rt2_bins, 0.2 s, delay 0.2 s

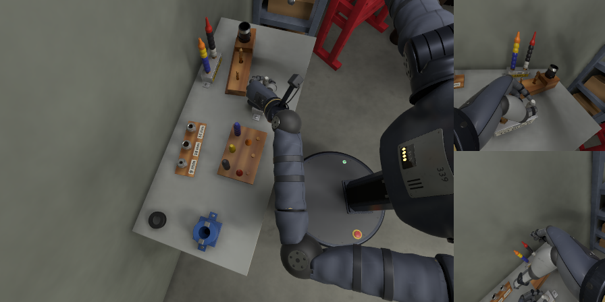R 387 -415 343, 81 37 -46, 37 -92 -10, 96, tips 15 -12 123, 21 106 124, 4 106 125, -13 107 122, -28 104 102. L 405 -327 92, -32 -72 -61, -90 43 -3, 5, tips 15 -33 125, 15 -62 125, 7 -44 67, -10 -42 59, -22 -40 54. Camera 491 89 763, 7 -27 -96, -100 4 -8

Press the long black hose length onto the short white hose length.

0 128 128 128 128 128 128 0 128 128 128 128 128 128 128 128 128 128 128 128 128 128 128 137 149 140 128 128 134 158 128 132 128 128 125 128 128 128 129 128 128 129 128 128 129
